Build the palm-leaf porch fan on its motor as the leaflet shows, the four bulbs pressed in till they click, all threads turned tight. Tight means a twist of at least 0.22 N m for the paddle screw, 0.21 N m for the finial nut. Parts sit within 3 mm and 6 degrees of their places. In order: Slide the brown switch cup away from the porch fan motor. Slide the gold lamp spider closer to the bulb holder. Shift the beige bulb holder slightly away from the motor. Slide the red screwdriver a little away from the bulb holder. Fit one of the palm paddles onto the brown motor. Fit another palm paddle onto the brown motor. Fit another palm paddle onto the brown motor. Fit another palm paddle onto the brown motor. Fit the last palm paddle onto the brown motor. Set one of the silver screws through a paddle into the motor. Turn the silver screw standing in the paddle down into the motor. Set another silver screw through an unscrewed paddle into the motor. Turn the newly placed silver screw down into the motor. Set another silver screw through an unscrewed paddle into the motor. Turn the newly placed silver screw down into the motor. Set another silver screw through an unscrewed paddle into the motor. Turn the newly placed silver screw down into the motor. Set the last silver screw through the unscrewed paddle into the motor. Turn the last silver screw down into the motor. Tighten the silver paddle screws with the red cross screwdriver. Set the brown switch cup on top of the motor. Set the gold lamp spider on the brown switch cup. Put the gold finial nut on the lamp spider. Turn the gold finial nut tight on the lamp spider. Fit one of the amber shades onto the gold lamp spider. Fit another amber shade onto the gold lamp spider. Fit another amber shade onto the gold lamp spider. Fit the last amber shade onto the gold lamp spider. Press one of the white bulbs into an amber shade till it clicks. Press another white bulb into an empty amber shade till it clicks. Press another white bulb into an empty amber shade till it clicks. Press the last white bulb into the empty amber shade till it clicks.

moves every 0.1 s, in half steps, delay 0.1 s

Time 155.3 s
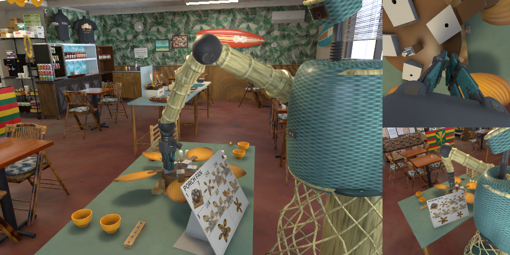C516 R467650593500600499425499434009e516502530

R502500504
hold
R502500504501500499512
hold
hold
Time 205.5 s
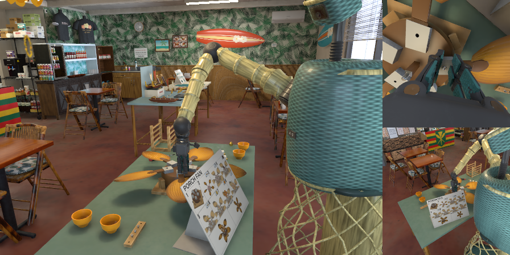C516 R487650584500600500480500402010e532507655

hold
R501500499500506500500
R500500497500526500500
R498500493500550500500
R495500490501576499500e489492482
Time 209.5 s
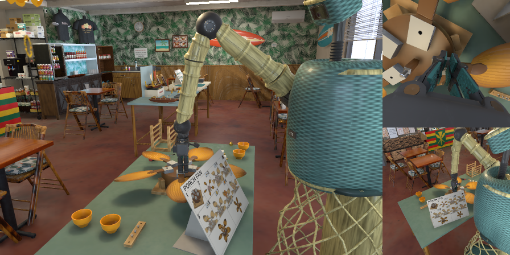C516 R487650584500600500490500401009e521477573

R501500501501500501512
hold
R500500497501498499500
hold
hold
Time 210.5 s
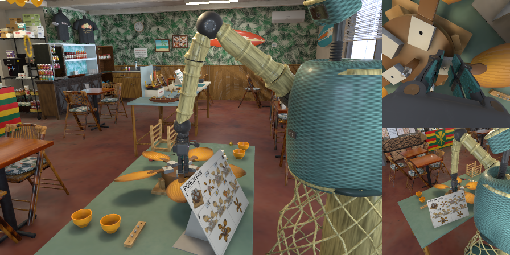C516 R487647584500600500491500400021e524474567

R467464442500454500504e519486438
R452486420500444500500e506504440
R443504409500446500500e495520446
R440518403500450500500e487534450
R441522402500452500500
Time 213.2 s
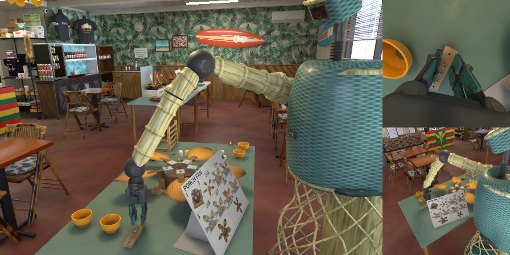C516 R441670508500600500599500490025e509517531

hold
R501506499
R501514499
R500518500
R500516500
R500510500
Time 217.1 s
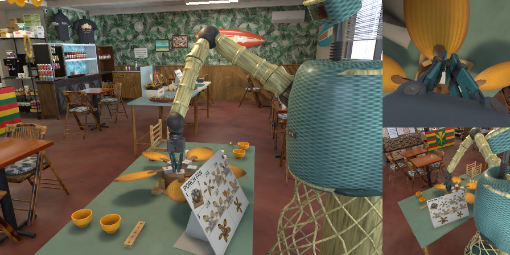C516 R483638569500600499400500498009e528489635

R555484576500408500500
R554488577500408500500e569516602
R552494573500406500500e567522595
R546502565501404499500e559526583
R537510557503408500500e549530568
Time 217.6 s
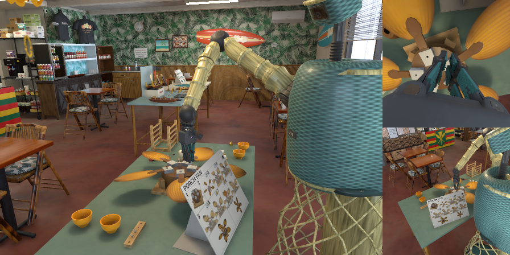C516 R497635589500600499439499421009e547494662

R533526547503416500500
R525538537500430500500
R518540522500458500500
R507534507e487520502
R500520500
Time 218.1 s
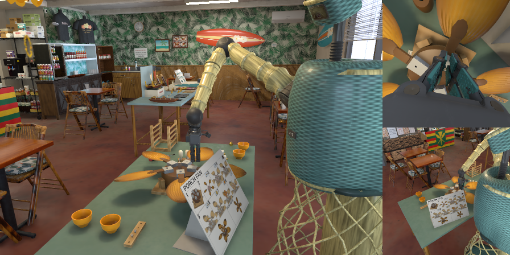C516 R504644600500600500494500400009e550501670

R499506499500500500500
R501498499
hold
R500498497
hold
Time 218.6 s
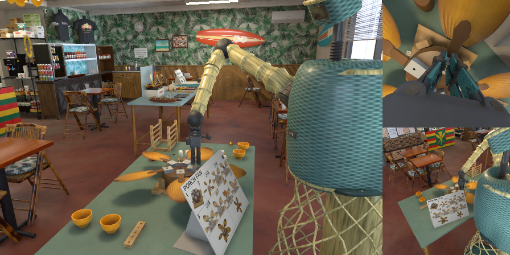C516 R504645600500600500494500400009e549502670

R498500496
R500498494
hold
hold
R500500500
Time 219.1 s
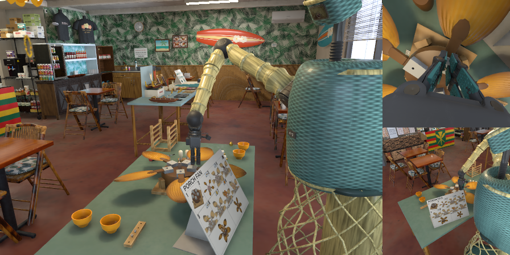C516 R504645599500600500494500400009e549501669

hold
R501504501
R501510501
R503514500
R503516500
R500516500
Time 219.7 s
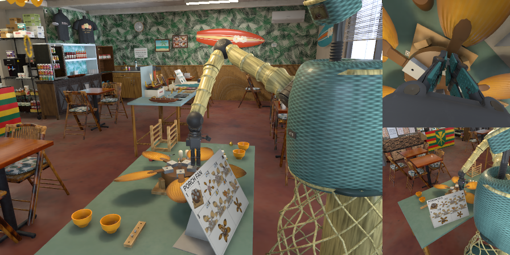C516 R504648599500600500494500400009e547503669

R500514500
R501510499
hold
R501504501500500500500
hold
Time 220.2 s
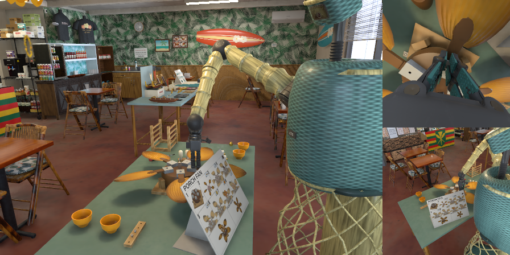C516 R504650599500600500494500400009e546503668

hold
R500502500500500500510
R500502500500500500509
hold
R500502500500500500481
hold
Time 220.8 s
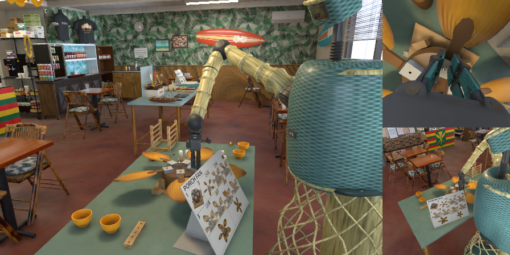C516 R504650599500600500494500400015e546503668

hold
hold
R500502500501504499500e500504503
R500502497501522499500e497504500
R500502494500546500500
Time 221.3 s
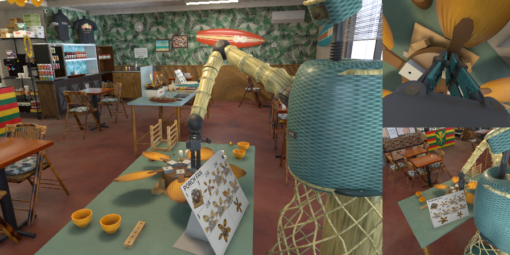C516 R504650599500600500491500400009e546504668

R497502492500572500500e491500495
R495502490501592499500e490504493
R493502490501600499500e490502493
R491502492500602500500e490502490
R490502496500602500500e491500492
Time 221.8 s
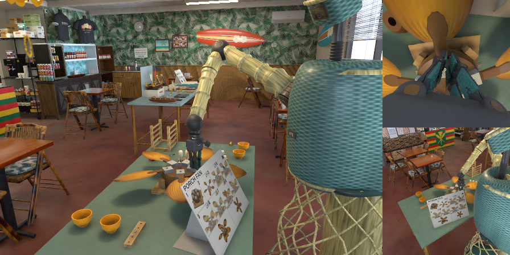C516 R502650596500600500425500434009e544504666

R489502498501604499500e491502495
R489502500501606499500e493500493
R489502503500606500500e494498495
R489502506500606500500e496498496
R490502507501606499500e497498497
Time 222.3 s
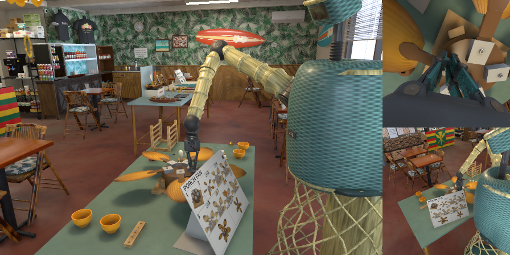C516 R499650596500600500403500526009e542504664

R490502510501606499500e498498496
R493502513501606499500e501494499
R495502514501606499500e500492494
R498502514501606499500e500492494
R500502514501606499500e503492500
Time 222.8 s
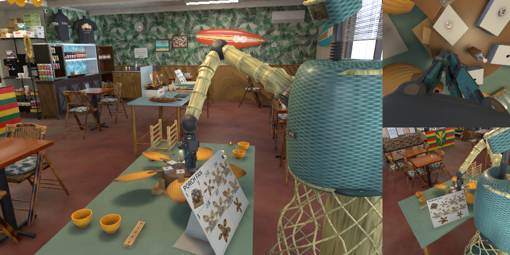C516 R496650598500600500468500595009e542502663

R503502514501606499500e503490497
R506502514499606499500e504488496
R509502514499608499500e504486496
R510502512499606499500e504488496
R513500509499604499500e503488491
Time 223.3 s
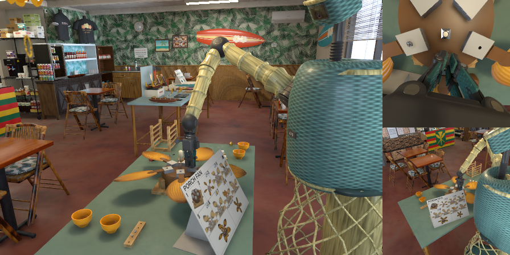C516 R497650602499600500562500578009e542498661

R513500507499602499500e501488490
R514500505500602497500e500486492
R514500502499600499500e500486489
R513500501499590499500e498488487
R511500500499572499500e498492490
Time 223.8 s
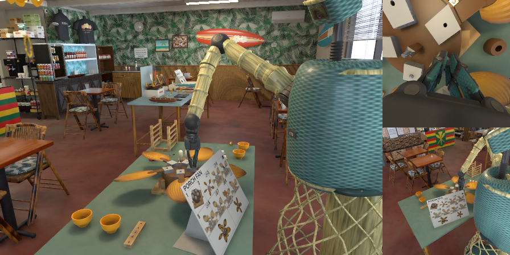C516 R500650603499600500600501496009e542494657

R507500498499550499500e498496496
hold
hold
hold
R501500501500502500513
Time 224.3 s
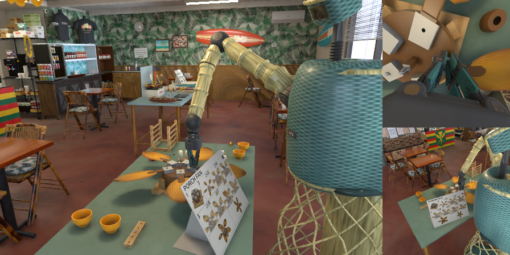C516 R501650603500600500595500468009e541493656

hold
hold
R504502498
R500502500500486500500
R497502500500464500500
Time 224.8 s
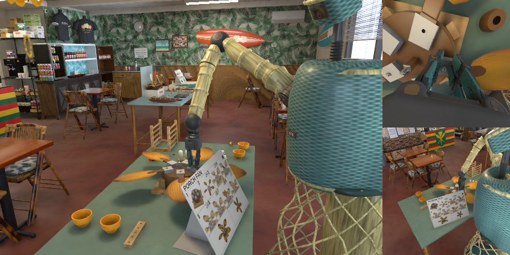C516 R501650603500600500595500468022e542493656

R493502499500440500500e505516515
R487502499500418500500
R487502499500406500500e504522520
R487502493499400499500e501522520
R490502493499398499500e501522517
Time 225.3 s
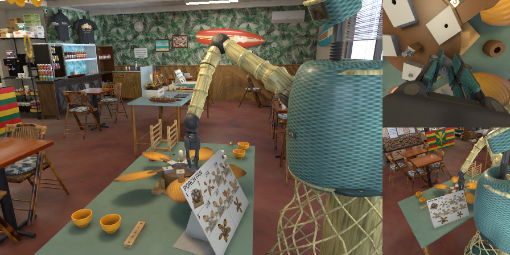C516 R499650603500600500594500535022e543497661

R491502489499398501500e499518510
R492504488499400501500e496516507
R494502486500398500500e495516506
R495502487500394500500e496518507
R498504487499392501500e497514506
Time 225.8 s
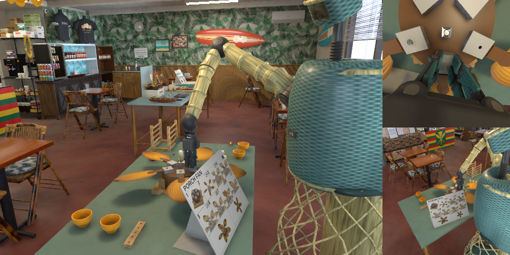C516 R497650600501600500524500597022e542501663

R502504486499396501500e496512502
R502504486500394500500e494512503
R504502484500394500500e497512506
R507502487497392500500e500510506
R511502491497394500500e502506504
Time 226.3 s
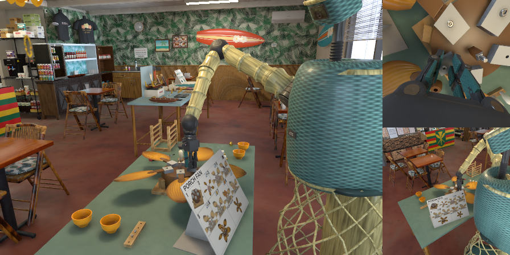C516 R497650597500600501431499573022e542503664

R512502492500394500500e500506506
R514502494500394500500e502508504
R514502497499396499500e506506508
R516502501499394499500e507504510
R514502502500394500500e506504508
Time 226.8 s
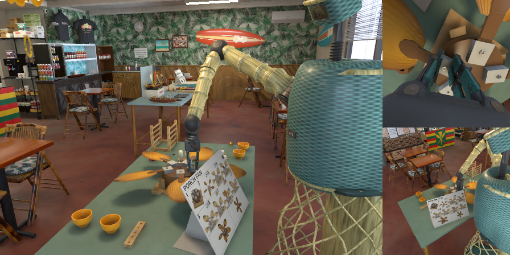C516 R501650596500600500402500481022e543504665

R512502505500396500500e507502510
R510502507500398500500e509502508
R507502510500400500500e510502510
R506502514500400500500e510502510
R503502514500414500500e509500508
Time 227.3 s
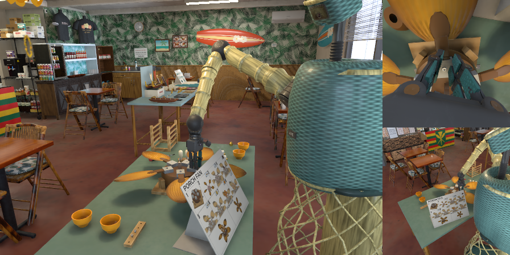C516 R504650598499600500460500409022e546504668

R502502510500434500500e506500505
R500502503500460500500e501502501
R499502499500484500478
R499502499
hold
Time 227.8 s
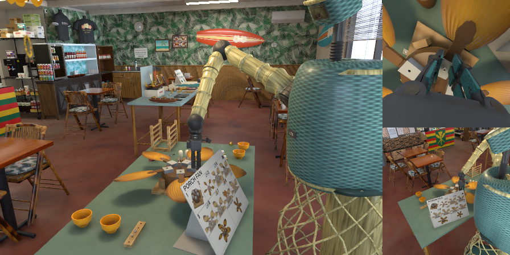C516 R504650599499600500501500400015e546504669

hold
R500502500500504500500
R500502497500520500500
R500502494500542500500
R498502493500568500500e494506497
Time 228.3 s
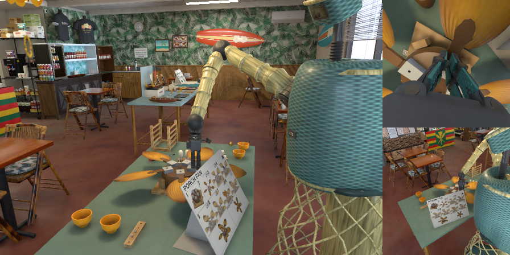C516 R504650599499600500491500400009e546504668

R495502490500590497500
R493502490499600499500e490502493
R491502492500604500500e491502492
R491502495501604499500e493502496
R489502498501606499500e493502496
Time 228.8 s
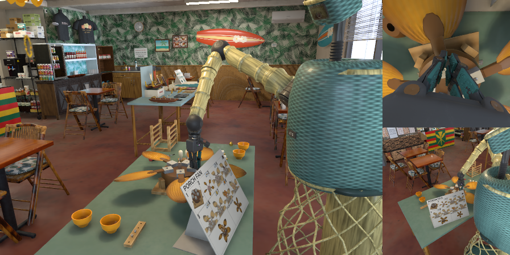C516 R502650596500600500419500441009e544504666

R487502499501606499500e490498490
R487502502503606500500e491498492
R487502505503608500500e494498495
R489502509500608500500e497496494
R490502510501606499500e497494494
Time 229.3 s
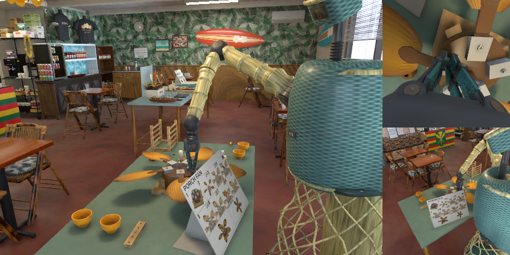C516 R499650596500600500406500535009e542504665

R492502512501608499500e498496496
R495502514501608499500e501494499
R498502514501608499500e500490494
R499502516501608499500e503492497
R502502515501608499500e506492503
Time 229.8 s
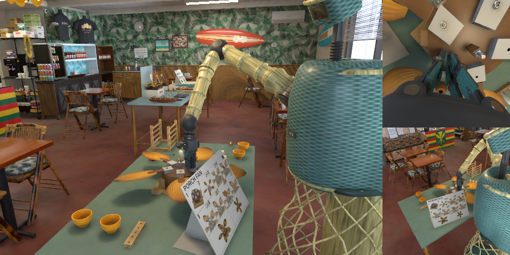C516 R496650598500600500479500598009e542502663

R505502515501608499500e504490498
R508502512499608499500e504488496
R510502512499608499500e503486494
R512500511500606497500e503486494
R514500508500606497500e503488494
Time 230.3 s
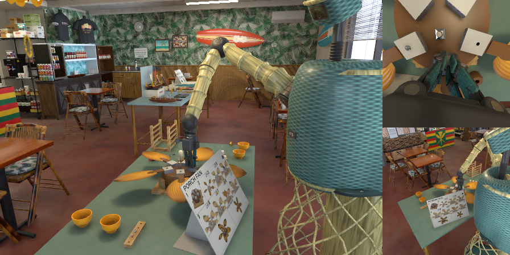C516 R497650602499600500570501571009e543498662

R514500505499604499500e501488490
R514500502499602499500e500486489
R513500501499594499500e498488487
R511500500499578499500e498490490
R508500500499554499500e500496497
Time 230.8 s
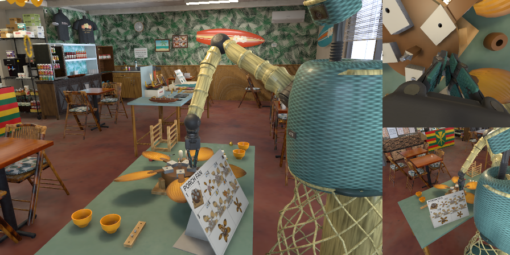C516 R500650603499600500599501488009e542494658

R504500498499528499500
hold
hold
R500500500500500500513
hold
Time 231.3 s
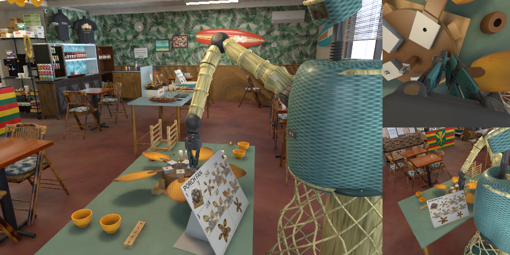C516 R501650603500600500596500470009e542494657

hold
R501502499
hold
R499502499500482500500
R496502502500458500500e503512511
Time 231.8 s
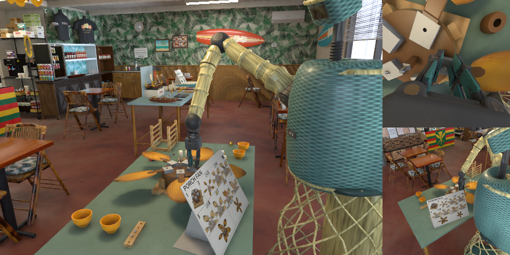C516 R501650603500600500596500472022e542494658

R492502500500432500500
R487502499500412500500e503518517
R486502495500402500500e502522518
R488502495499402499500e500520514
R491502492499402499500e497516509
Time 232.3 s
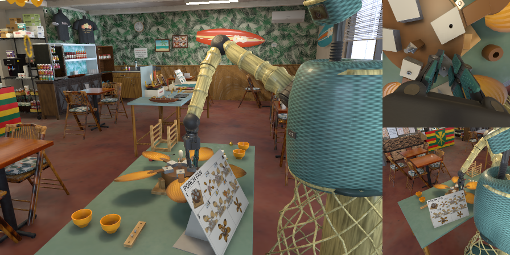C516 R498650603500600500590500543022e543498662

R491502489499398501500e497516509
R494504486499396501500e496516507
R497502486500396500500e495516506
R495502487500396500500e494514503
R497504486499394501500e494512500
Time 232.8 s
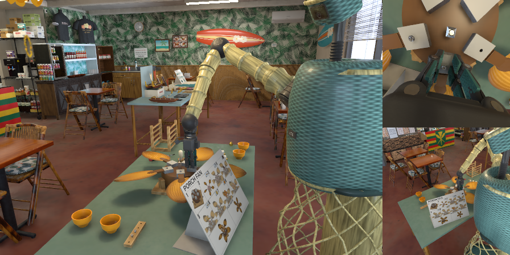C516 R497650600500600500516500599022e542502664

R501504484500392500500e494514503
R504504484500392500500e496512504
R507504487497392500500e499510504
R511502488497390500500e500508506
R512502490500392500500e500508506
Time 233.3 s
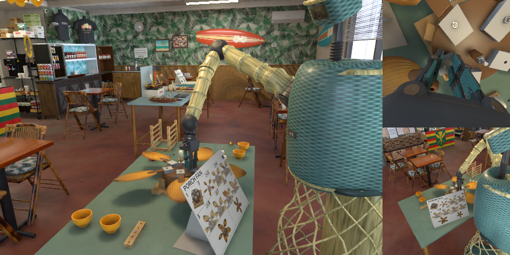C516 R498650597500600500424500566022e542504664

R512502492500392500500e502506504
R513502495499392499500e504506507
R514502500499394499500e506504508
R514502502500396500500e506502508
R513502504500396500500e507502507
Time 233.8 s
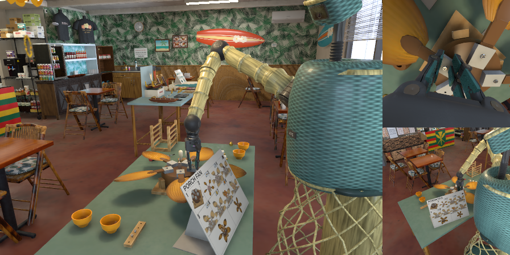C516 R501650596500600500404500471022e543504666

R512502505500396500500e509502508
R510502510500398500500e510502510
R506502511500402500500e509500508
R503502511500418500500e507500507
R503502508500436500500e506500505
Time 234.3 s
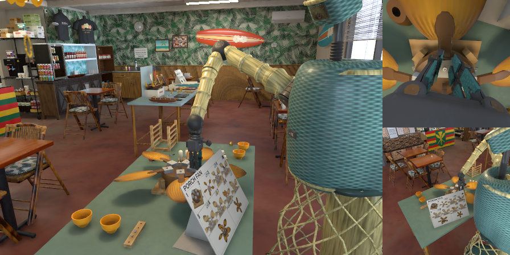C516 R504650598499600500467500405022e546504668

R502502504500462500500e503502506
R500502500500486500478
hold
hold
hold
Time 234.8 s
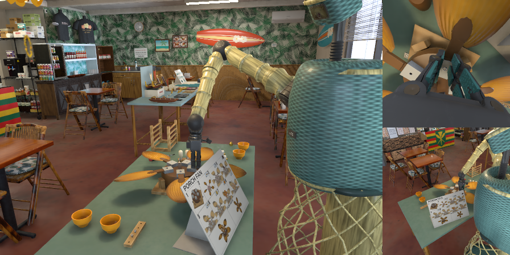C516 R504650599499600500491500400010e546504669

R500502500500502500500
R499502499500520500500
R498502496500544500500
R496502493501568499500e493502496
R494502492501588499500e491504495
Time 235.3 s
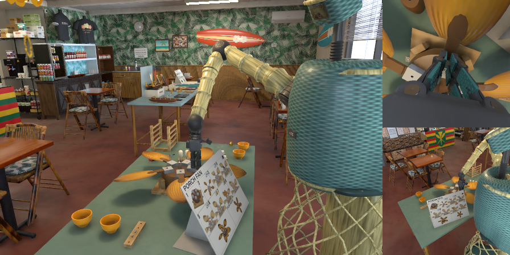C516 R504650598499600500469500405009e545504668

R493502493500600500500e493502493
R490502493500604500500e493500496
R490502496500604500500e491502495
R487502499500606500500e493500493
R487502502500608500500e494500495
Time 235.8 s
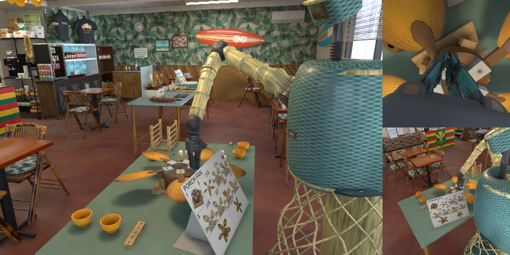C516 R501650595500600500405500467009e543505666

R487502505501608499500e496500496
R489502506501606499500e496498496
R490502510501608499500e499498499
R492502512501608499500e499496499
R495502514501608499500e500494497
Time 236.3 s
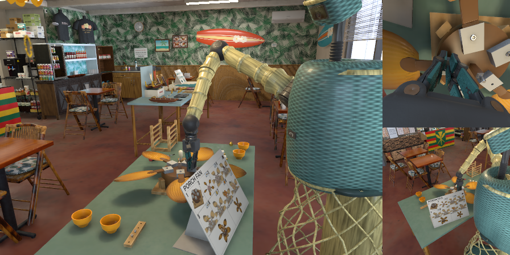C516 R497650596500600500421500562009e542504665

R496502516501608499500e503492500
R499502516501608499500e503494500
R502502515500608497500e503492497
R505502515500606497500e504488496
R506502514501606499500e504490498
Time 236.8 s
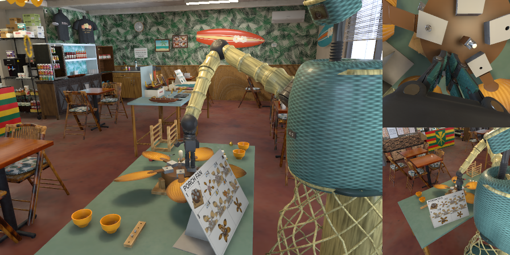C516 R496650600500600500509500600009e543502664

R510502512500606497500e504490498
R512502511499604499500e504488496
R513502509499604499500e504488496
R516500507499604499500e504488496
R516500504500602497500e500488492
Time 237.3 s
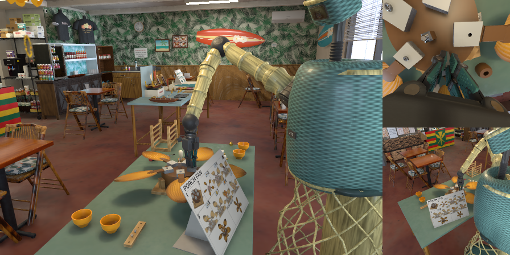C516 R498650603499600500587501549009e543498662

R516500501499600499500e500488492
R514500500499590499500e498488490
R510500498499562499500e498494493
R504500498499532499500e501500501
R504500498499520499500
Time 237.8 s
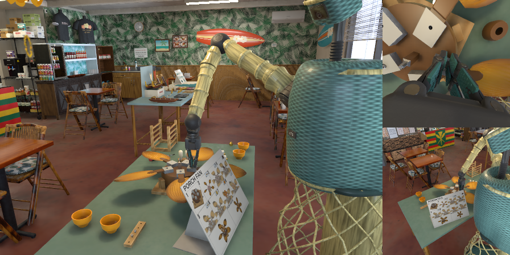C516 R501650603500600500597501478009e543495659

R504500498500518500500
R506502497499516499500e491484475
R506502497499516499500e469452425
R504502498500516500500e460438394
R501500499e475462430
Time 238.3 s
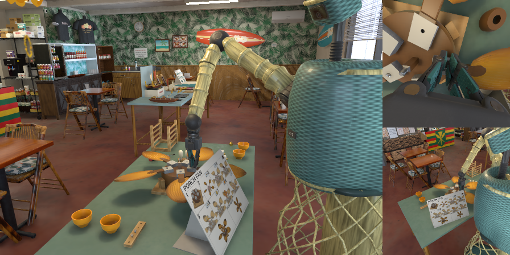C516 R501650603500600500593500463009e537486645

R503500500e493488475
Re497498492
hold
R501500499500500500512
hold
